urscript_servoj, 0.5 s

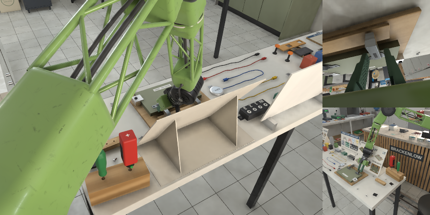R joints 17 67 93 93 28 37, 987 -157 41, 45 36 -82, -62 78 0, 34. Torso joints 867. Base. Camera 154 -231 776, 75 7 -66, 13 -99 3
servoj([0.2894, 1.1668, 1.6242, 1.6261, 0.4912, 0.6462])
rq_move(171)
set_torso([0.867])
set_base([0.000, 0.000, 0.0000])

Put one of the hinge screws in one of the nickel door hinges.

servoj([0.2406, 1.0923, 1.6771, 1.6006, 0.5267, 0.6603])
set_base([0.000, 0.000, 0.0002])
